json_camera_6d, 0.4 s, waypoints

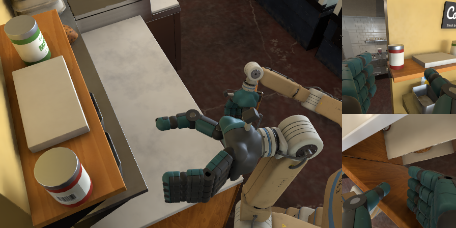R 323 41 1526, -18 88 45, -18 -48 86, 40, tips 0 -34 180, 43 31 183, 14 31 183, -14 31 183, -43 31 183. L 1 81 634, -99 12 -5, -12 -81 58, 120, tips 0 74 180, 43 -72 184, 14 -72 184, -14 -72 184, -43 -72 184. Camera 2164, -4 -57 -82
{"right": {"position": [0.323, 0.041, 1.526], "rotation": [-0.968, -0.074, -0.239, -0.176, -0.476, 0.861], "gripper": 0.040, "thumb": [0.000, -0.034, 0.180], "index": [0.043, 0.031, 0.183], "middle": [0.014, 0.031, 0.183], "ring": [-0.014, 0.031, 0.183], "little": [-0.043, 0.031, 0.183]}, "left": {"position": [0.001, 0.081, 0.634], "rotation": [-0.025, -0.581, -0.814, -0.125, -0.806, 0.579], "gripper": 0.120, "thumb": [0.000, 0.074, 0.180], "index": [0.043, -0.072, 0.184], "middle": [0.014, -0.072, 0.184], "ring": [-0.014, -0.072, 0.184], "little": [-0.043, -0.072, 0.184]}}

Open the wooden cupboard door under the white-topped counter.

{"right": {"position": [0.400, 0.062, 1.516], "rotation": [-0.987, -0.127, -0.095, -0.042, -0.367, 0.929], "gripper": 0.040, "thumb": [0.000, -0.034, 0.181], "index": [0.043, 0.031, 0.183], "middle": [0.014, 0.031, 0.183], "ring": [-0.014, 0.031, 0.183], "little": [-0.043, 0.031, 0.183]}, "left": {"position": [0.003, 0.080, 0.633], "rotation": [-0.025, -0.580, -0.814, -0.125, -0.806, 0.579], "gripper": 0.120, "thumb": [0.000, 0.075, 0.181], "index": [0.043, -0.072, 0.184], "middle": [0.014, -0.072, 0.184], "ring": [-0.014, -0.072, 0.184], "little": [-0.043, -0.072, 0.184]}}
